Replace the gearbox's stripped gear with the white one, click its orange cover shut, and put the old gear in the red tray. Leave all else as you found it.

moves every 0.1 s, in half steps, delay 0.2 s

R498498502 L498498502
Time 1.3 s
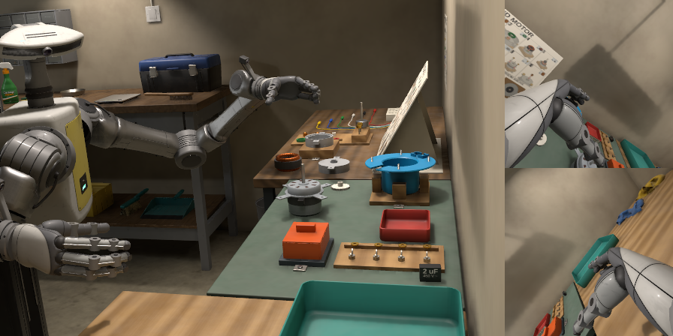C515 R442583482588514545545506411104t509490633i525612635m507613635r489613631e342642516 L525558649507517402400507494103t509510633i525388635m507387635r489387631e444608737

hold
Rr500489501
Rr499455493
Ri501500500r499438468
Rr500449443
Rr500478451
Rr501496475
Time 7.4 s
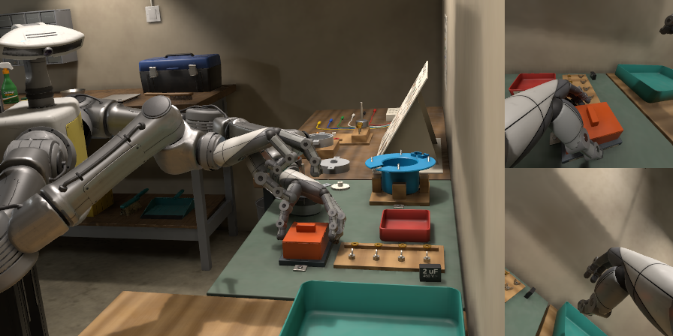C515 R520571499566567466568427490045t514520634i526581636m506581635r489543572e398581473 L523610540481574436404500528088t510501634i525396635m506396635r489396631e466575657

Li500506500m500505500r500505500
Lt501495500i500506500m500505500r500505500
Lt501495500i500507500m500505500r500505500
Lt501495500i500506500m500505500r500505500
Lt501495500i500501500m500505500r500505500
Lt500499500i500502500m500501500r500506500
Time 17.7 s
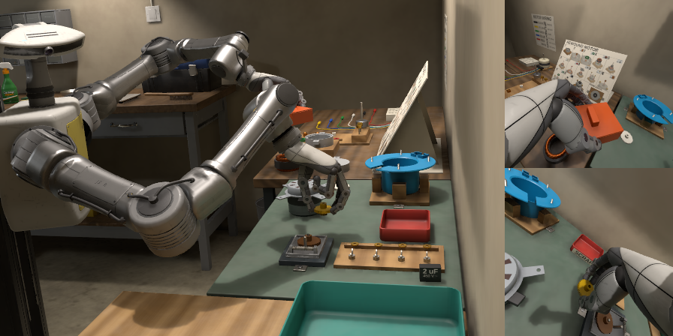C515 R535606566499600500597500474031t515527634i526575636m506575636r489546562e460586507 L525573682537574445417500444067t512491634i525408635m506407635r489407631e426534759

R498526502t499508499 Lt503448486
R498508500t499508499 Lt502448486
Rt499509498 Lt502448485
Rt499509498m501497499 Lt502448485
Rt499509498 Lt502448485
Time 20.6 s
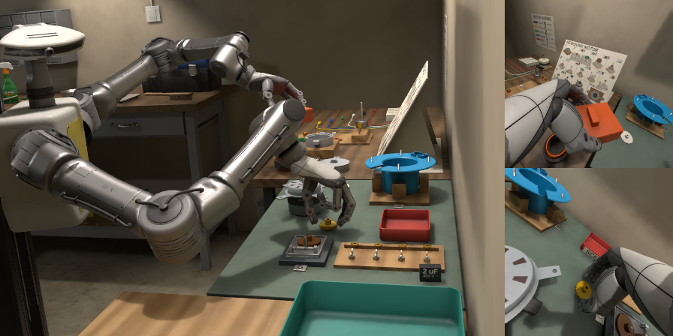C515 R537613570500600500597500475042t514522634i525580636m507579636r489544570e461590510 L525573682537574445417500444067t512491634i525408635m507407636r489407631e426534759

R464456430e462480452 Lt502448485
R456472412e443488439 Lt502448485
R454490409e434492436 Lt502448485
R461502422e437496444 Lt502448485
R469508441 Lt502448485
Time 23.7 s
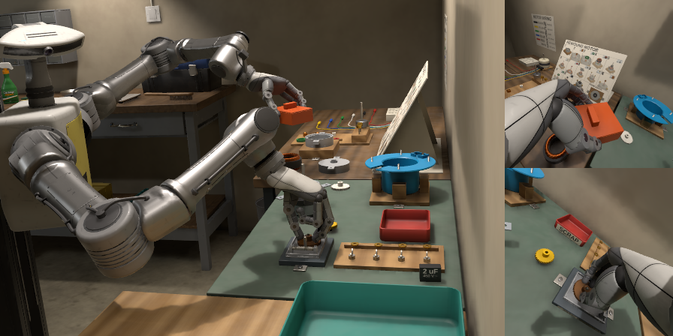C515 R524612544500600500597500475015t516534635i526566636m506566636r489544571e441586490 L525573682537574445417500444067t512491634i526408635m507407636r489407631e426534759

Rt501505500i500494500m500494500 Lt503448485i497531494
Rt500501499i500494499m500500499 Lt503448485
Rt501506498i499498499m500497498 Lt503448485
Rt501511496i499498498m500495497r500500498 Lt503448485
Rt502515496i498496498m500493497r500500497 Lt503448485
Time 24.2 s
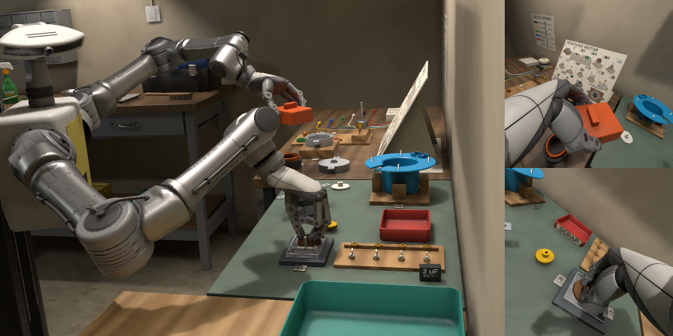C515 R524612544500600500597500475006t516537635i526559636m507561636r489544571e441586490 L525573682537574445417500444067t512491634i526408635m507407636r489407631e426534759

Rt501514496r500500497 Lt503448485
R498494500t501513496r500500497 Lt503448485
R498488500t501512496r500500497 Lt503448485
R498482500t501512496r500500497 Lt503448485
R498476500t501512496r500501497 Lt503448485
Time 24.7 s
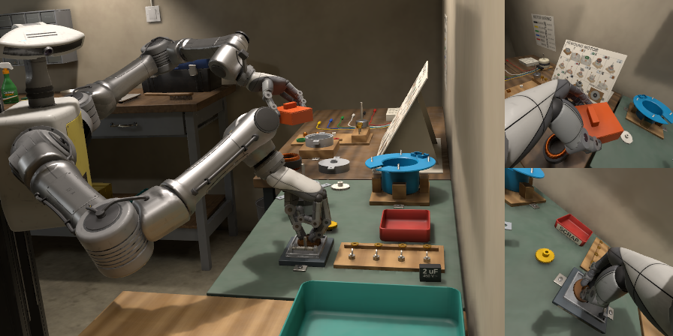C515 R524612544500600500597500475005t517539634i526559635m507561636r489544568e441586490 L525573682537574445417500444067t512491634i526408635m507407636r489407631e426534759

R498474500t501512496r500501497 Lt503448485
R502472502t501512496r500501497 Lt503448485
R516470505t501512496r500501497e525496516 Lt503448485
R535468511t501512496e539502530 Lt503448485
R562476520t501512496r500501499 Lt503448485
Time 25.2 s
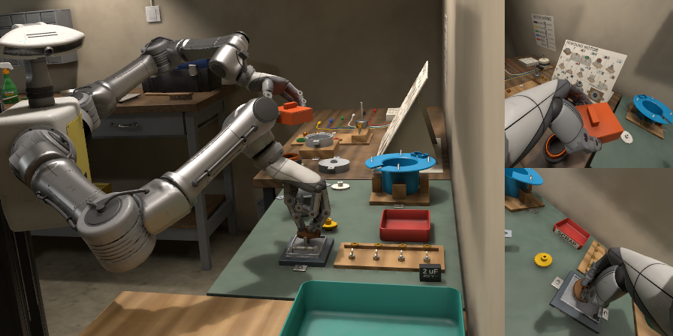C515 R524606544500600500597500475005t517539634i526560636m507561636r489545563e442583490 L525573682537574445417500444067t512491634i526408635m507407636r489407631e426534759

R584486526t501512496i499494498 Lt503448485
R596494529t501512496 Lt503448485
R600496531t501512496 Lt503448485
R600498531t501511496e567496576 Lt504448485
R598498531t501511496e563496580 Lt504448485
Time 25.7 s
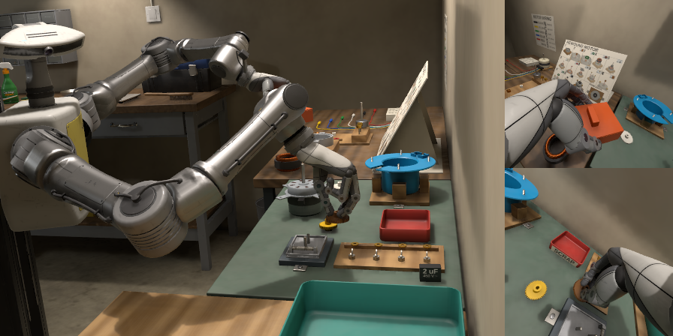C515 R542602549499600500597501475004t517539634i526560636m507561636r489546561e456582502 L525573682537574445417500444067t512491634i526408635m507407636r489407631e426534759

R598502529t501512496e559488582 Lt504448485
R594504529t501512497e553482581 Lt504448485
R574516523t501512497e542490570 Lt504448485
R553524517t501512496e527500553 Lt504448485
R526520506t501512496e514504527 Lt504448485
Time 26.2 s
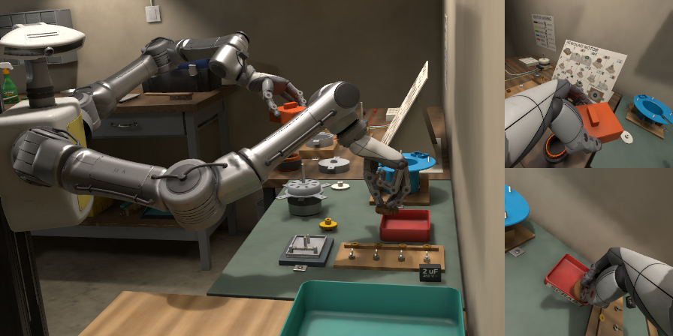C515 R568602556498600500597502475004t517539634i526559635m507561636r489546561e472579522 L525573682537574445417500444067t512491634i526408635m507407636r489407631e426534759

Rt501512496e505504511 Lt504448485
Rt500511496 Lt504448485
Rt500511496 Lt504448485
R498500500t500512496 Lt504448485
R500518500t500512496 Lt504448485
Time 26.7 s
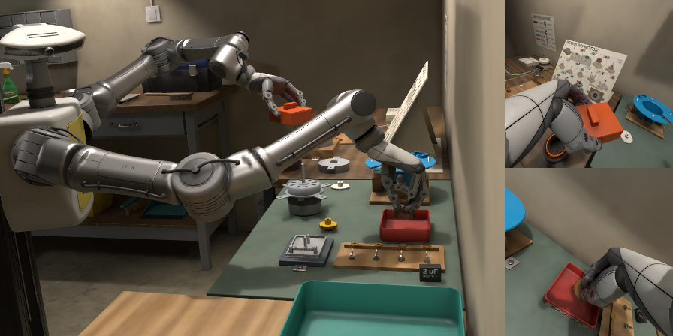C515 R575606559500600500597500475004t517539634i526559635m507561636r489546561e475579528 L525573682537574445417500444067t512491634i526408635m507407636r489407631e425534760

R502534500t500512497e500506502 Lt504448485
R502538500t500512497e500506502 Lt504448485i497531495
R500528500t500512496 Lt504448485
R498518500t500512496 Lt504448485
R498508500t500512496 Lt504448485m500516497
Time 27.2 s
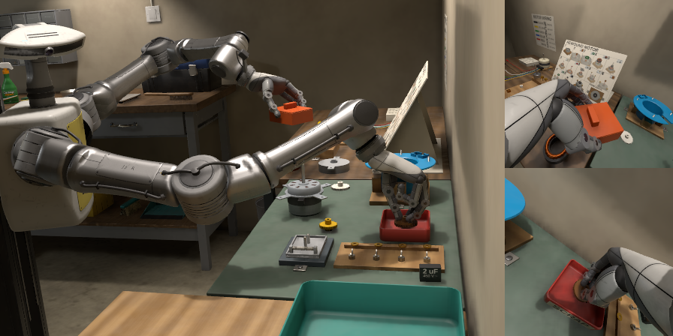C515 R576612559500600500597500475004t517539635i526559635m507561636r489546561e474580528 L525573682537574445417500444067t512491634i525408635m507407636r489407631e425534760

Rt500512496 Lt504448485
Rt500512496 Lt504448485
Rt500512496 Lt504448485
Rt500511496 Lt504448485
Rt500511496 Lt504448485
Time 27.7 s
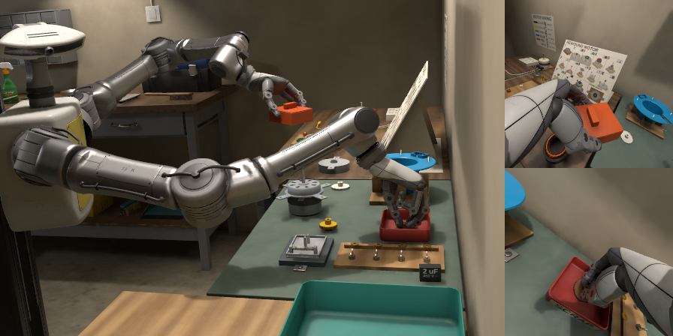C515 R576615559500600500597500475004t517539634i526559635m507561636r489546561e474581527 L525573682537574445417500444067t512491634i525408635m507407636r489407631e425534760

Rt500512496 Lt504448485
Rt500512496 Lt504448485
Rt500512496 Lt504448485
Rt500512496 Lt504448485
Rt500512496 Lt504448485
Rt500512497 Lt504448485
Rt500511497 Lt503448485
R498496500t500506498i499497499m500497499 Lt503448485
R498494500t500500499i500500501m500499500 Lt503448485
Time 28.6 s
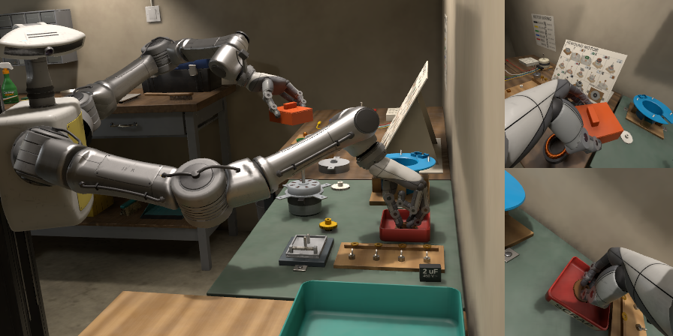C515 R576615559500600500597500475004t517539634i526559635m507561636r489546561e474581527 L525573682537574445417500444067t512491634i525408635m507407636r489407631e425534760

R498492502i500501500m500501500 Lt503448485
R496492500t500499500 Lt503448485
R496484500i500501499m500501499 Lt503448485
R498472500t500499500i500502500m500501500 Lt503448485
R498458504t499496500i500506500m500506500 Lt503448485
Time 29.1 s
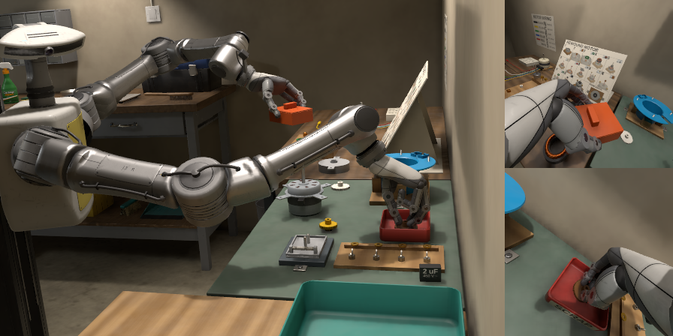C515 R576614559500600500597500475008t516537634i526560636m507562636r489546561e474581528 L525573682537574445417500444067t512491634i525408635m507407636r489407631e425534760

R493448507500498500500t499495500i500507500m500507500r500498505 Lt503448485
R484438523500496500500t499497500m500504500r500497507 Lt503448485
R472434546500490500500r500498507 Lt503448485
R462442567500486500500i499501500r500500505 Lt503448485
R452460582500482500500r500500504e507500515 Lt503448485
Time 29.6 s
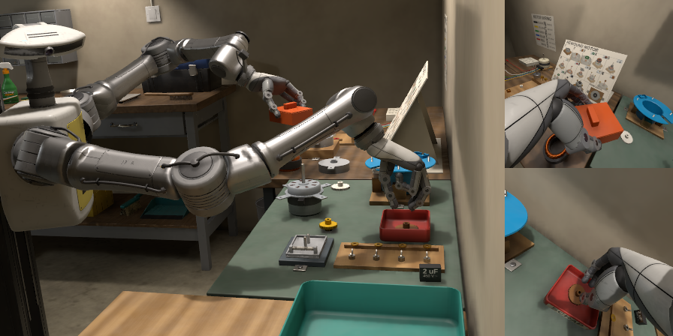C515 R575603561500600500597500476019t516533634i526568635m507569636r489544565e475575528 L525573682537574445417500444067t512491634i525408635m507407636r489407631e425534760

R450472590500480500500e508506519 Lt503448485
R449480592500480502500e510508525 Lt503448485
R451480594502480502500 Lt503448485
R455482596502480502500 Lt503448485
R461484599500478502500 Lt503448485
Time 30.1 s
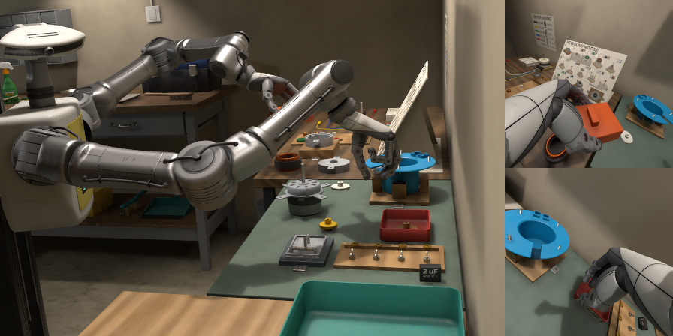C515 R564593582501600499600499492020t516533634i525569635m507568636r489543571e476574530 L525573682537574445417500444067t512491634i525408635m507407636r489407631e425534760

R467488599500478500500 Lt503448485
R473490602502478500500e519504558 Lt503448485
R479494602502476500500e520508568 Lt503448485
R485496603500476500500 Lt503448485
R486496605500476500500 Lt503448485
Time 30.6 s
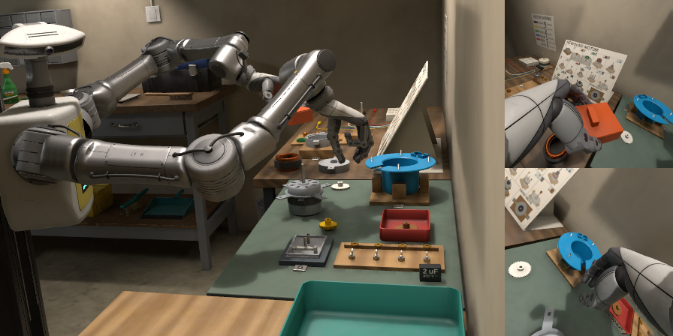C515 R554590608500600500599500511020t516533634i525569635m507568636r489543571e480573541 L525573682537574444417500444067t512491634i525408635m507407636r489407631e426534760

R489506601502478500500 Lt503448485
R493520598502478500500 Lt503448485
R499544580500482498500e504528563 Lt503448485
R505570557502486498500 Lt503448485
R507580531 Lt503448485
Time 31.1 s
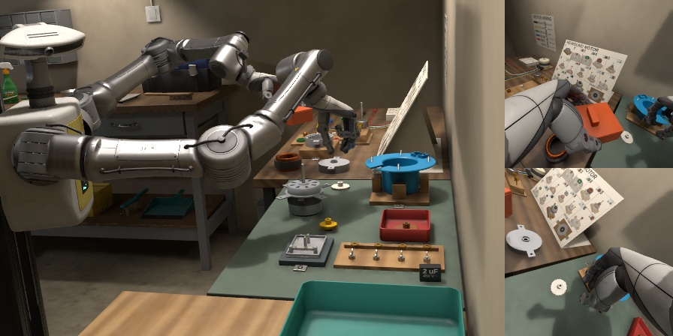C515 R552591636499600500595501532020t516533634i525569635m507568636r489543571e484572559 L525573682537574444417500444067t512491634i525408635m507407636r489407631e425534760

R507568509 Lt503448485
R504544498 Lt503448485
R500522496500500500500 Lt503448485
R500506498 Lt503448485
Lt503448485
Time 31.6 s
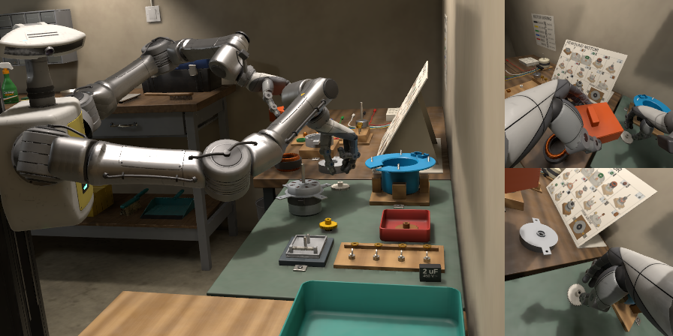C515 R554608644500600500593500538020t516533634i525569635m507568636r489543571e483582565 L525573682537574444417500444067t512491634i525408635m507407636r489407631e425534760

R498498498 Lt503448485
Lt503448485
Lt503448485i499531495
Lt503448485
Lt503448485m499516497
R498498496 Lt503448485
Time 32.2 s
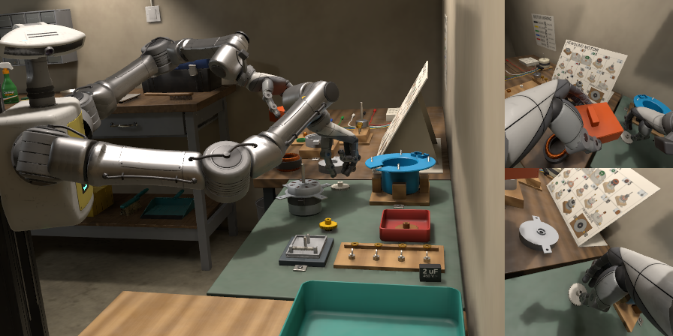C515 R554609644500600500593500538020t516533634i525569635m507568636r489543571e483582565 L525573682537574444417500444067t512491634i526408635m507407636r489407631e425534760

Lt503448485
Lt503448485
Lt503448485
Lt503448485
R498500498 Lt503448485
R498512498 Lt503448485
R498526500 Lt503448485
R498528500 Lt503448485
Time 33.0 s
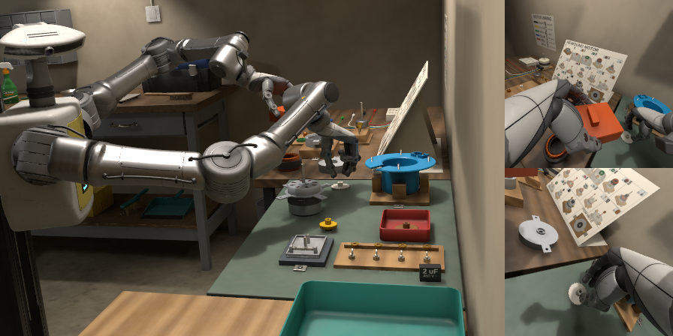C515 R554610644500600500593500538020t516533634i525569635m507568636r489543571e483582564 L525573682537574444417500444067t512491634i526408635m507407636r489407631e425534760

R498522500 Lt503448485
R496512498 Lt503448485
R496506498 Lt503448485
R498502498 Lt503448485
Lt503448485
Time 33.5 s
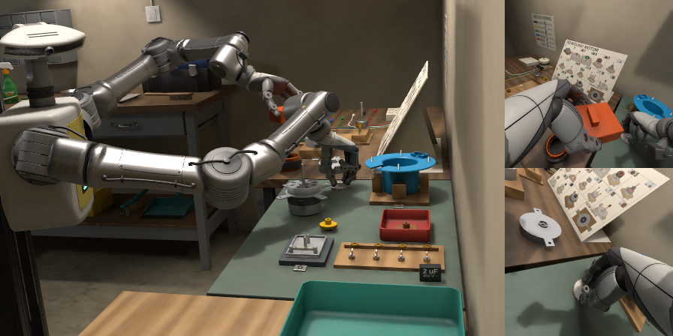C515 R554616644500600500593500538020t516533634i525569635m507568636r489543571e483585564 L525573682537574444417500444067t512491634i526408635m507407636r489407631e425534760

Lt503448485
Rt500501500 Lt503448485
Rt500502500i500498500m500498500 Lt503448485
Rt501505500i500495500m500494500 Lt503448485
Rt501505500 Lt503448485
Rt501505500i500495500m500500499 Lt503448485
Rt500500499i500495500 Lt503448485
Rt500499500i500495500m500503500 Lt503448485
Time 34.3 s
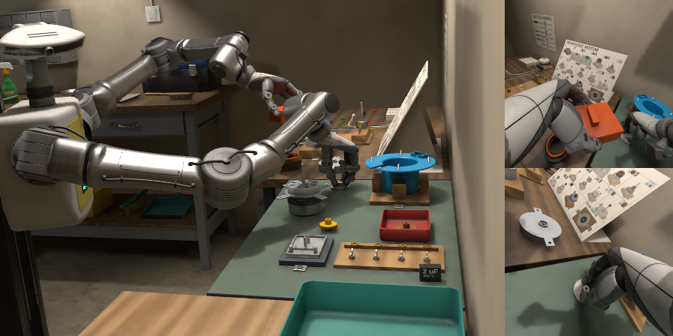C515 R554616644500600500593500538012t516536634i525564636m507564636r489543571e483585564 L525573682537574444417500444067t512491634i526408635m507407636r489407631e425534760

Rt500501500i500499500m500500501 Lt503448485
Rt501507498i500500499m500497499r500500499 Lt503448485
Rt501512497i500498499m499495498r500500497 Lt503448485
Rt501512496i499495498m499495498 Lt503448485
R498494498t501510497r500500497 Lt503448485
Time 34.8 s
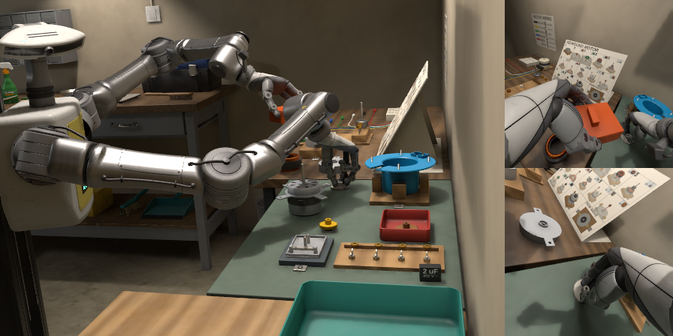C515 R554616644500600500593500538009t516537634i526561636m507565635r489543571e483585564 L525573682537574444417500444067t512491634i526408635m507407636r489407631e425534760

R496474498t500509497i498493497r500500497 Lt503448485
R496448498t500508497r500500497e505478511 Lt504448485
R494418497t500508498r500500497e507462513 Lt504448485
R493400493t500508497r500501497e507450511 Lt504448485
R493394471500504498500t500509497i499494498r500501497 Lt504448485
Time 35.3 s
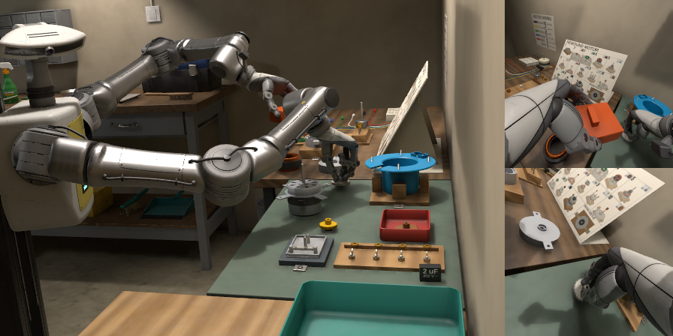C515 R554611644500600500593500538004t517541633i526561635m506561634r489543566e483583564 L525573682537574444417500444067t512491634i526408635m507407636r489407631e425534760

R493408447500508500500t500509497r500501497 Lt504448485
R494436417500514500500t500509497r500501498 Lt504448485
R491464397500518500500t500508498 Lt504448485
R490486385500520502500t500508498r500502499e485508418 Lt504448485
R489496382500520502500t500508498e481516420 Lt504448485
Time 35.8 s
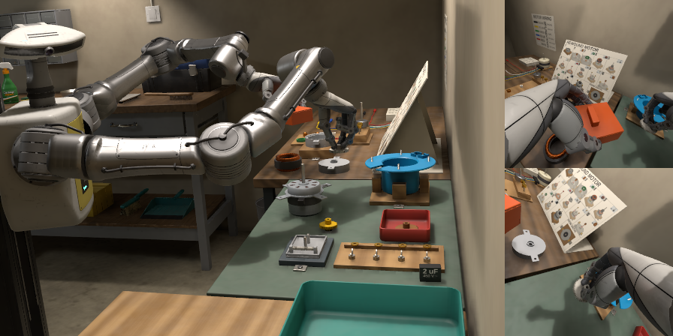C515 R552588634501600500595499532004t517541633i526561635m506561634r489545561e484571558 L525573682537574444417500444067t512491634i526408635m507407636r489407631e425534760

R486504384500520502500t500509497i498493498e477516420 Lt504448485
R482506384500520500500t500509497m500498499e473512419 Lt504448485
R478512386498522500500t500509497e469516421 Lt504448485
R474516387498524502500t499509497 Lt504448485
R470522389500524502500t499509497 Lt504448485
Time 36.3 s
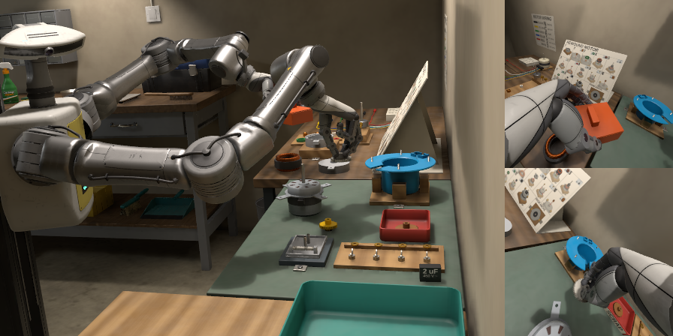C515 R549587604501600501599499515004t517541634i525561636m506561634r489547560e478574535 L525573682537574444417500444067t512491634i526408635m507407636r489407631e425534760

R468522391500522502500t499509497 Lt504448485
R462524392500522502500t499509497e449518423 Lt504448485
R457526396500520502500t499508497e446518429 Lt504448485
R451526401498518500500t499508497e440514428 Lt504448485i497531494
R445526403498518500500t499509497e434512430 Lt504448485
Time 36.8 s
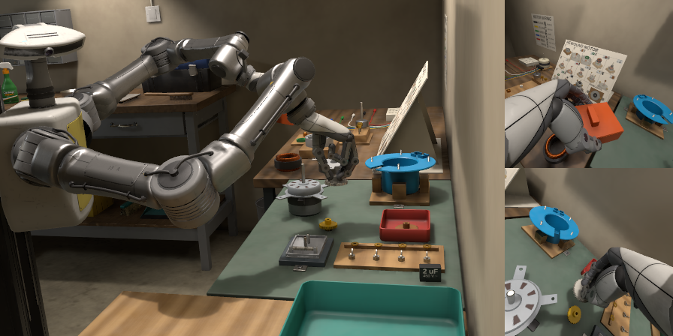C515 R542592575500600501600500494004t517541634i525561636m506561634r489547560e466577513 L525573682537574444417500444067t512491634i526408635m507407636r489407631e425534760

R440526406500518502500t499509497e430506431 Lt504448485
R442528412500516502500t499509497e428498435 Lt504448485
R454538434500510502500t499509497e440506452 Lt504448485
R472542457500506502500t499509497 Lt504448485
R486528481t498509497 Lt504448485
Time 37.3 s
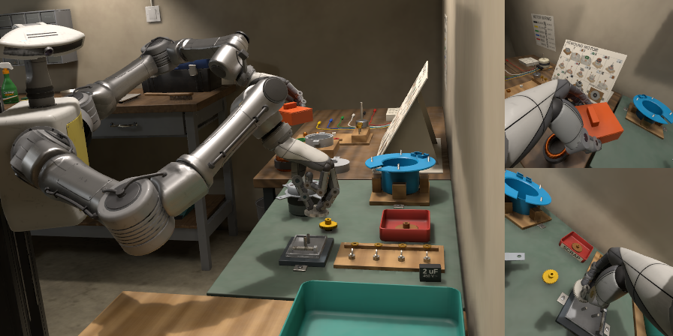C515 R528600549501600500597499478004t517541634i525561636m506561634r489547560e447579494 L525573682537574444417500444067t512491634i525408635m506407635r489407631e426534760

R495508493498502502500t498508497 Lt504448485
Rt498508497 Lt504448485
Rt498508497 Lt504448485
Rt498509497 Lt504448485
Rt498509497 Lt504448485
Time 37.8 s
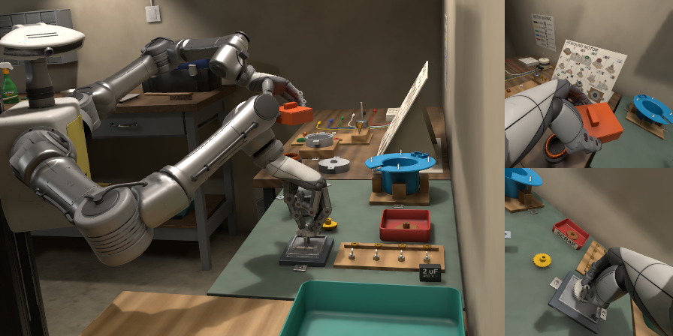C515 R524606543500600500597500475005t517540633i525561636m506561634r489547560e441580489 L525573682537574445417500444067t512491634i525408635m506407635r489407631e426534759

Rt498509497 Lt504448485
Rt498508497 Lt504448485
R498498504t498508497 Lt504448485
Rt498508498 Lt504448485
Rt498508498 Lt504448485
Rt497509498 Lt504448485
Rt497509497 Lt504448485
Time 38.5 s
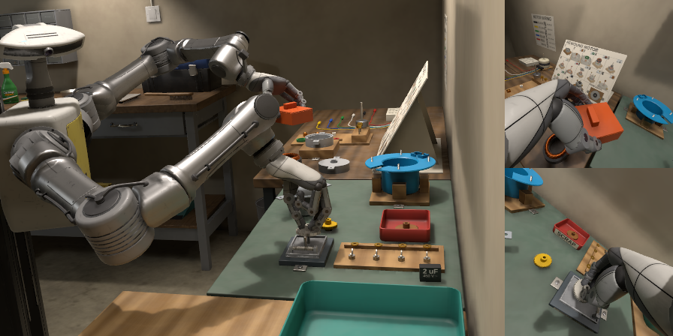C515 R524606544500600500597500475005t517540634i525561635m506561634r489547560e441580489 L525573682537574445417500444067t512491634i525408635m506407635r489407631e426534759

Rt497509497 Lt504448485
R498498502t497509497 Lt504448485
R498500504t497508497 Lt504448485
R496502504t497508497 Lt504448485
R496504502t497509497 Lt504448485
R498504500t497509497 Lt504448485
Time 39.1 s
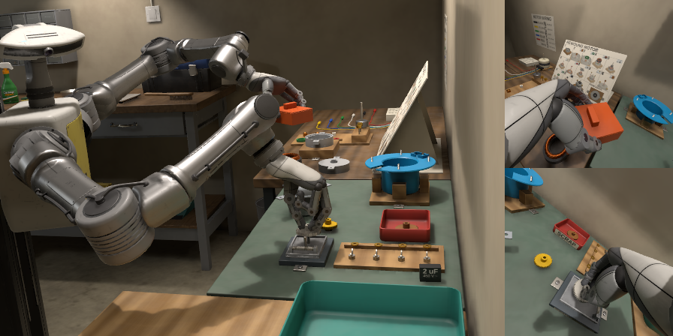C515 R524606544500600500597500475005t517540634i525561636m506561634r489547560e442580490 L525573682537574445417500444067t512491634i525408635m506407635r489407631e426534759

R498504500t497509497 Lt504448485
R498504500t497508497 Lt504448485
Rt497508497 Lt504448485
Rt496508497i499493497 Lt504448485
Rt496508497 Lt504448485m500515497
